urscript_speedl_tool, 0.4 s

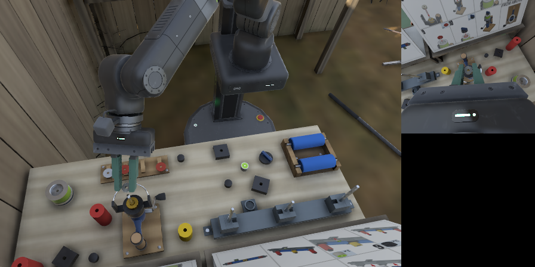R -151 538 229, -5 75 -66, -100 0 8, 19. Camera 750, 1 83 55, 100 -1 0

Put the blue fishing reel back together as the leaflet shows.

speedl(in_tool([0.008, -0.002, 0.026, 0.00, 0.00, 0.00]), a=5)
rq_move(229)
